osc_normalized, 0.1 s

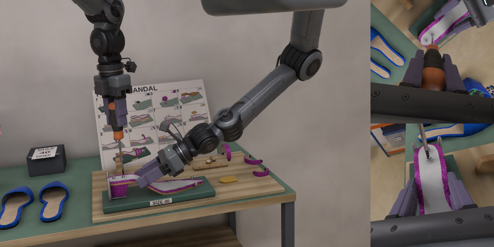R 411 41 78, 55 71 -45, 79 -61 0, 50. L 442 78 249, 0 0 -100, -100 -5 0, 30. Base. Camera -415 716 504, 67 -70 -25, -74 -67 -7

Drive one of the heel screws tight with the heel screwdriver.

[0.000, 0.000, 0.000, 0.000, 0.000, 0.000, 0.00, 0.004, 0.001, 0.003, 0.002, 0.001, 0.348, 0.53, 0.000, 0.000, 0.000]
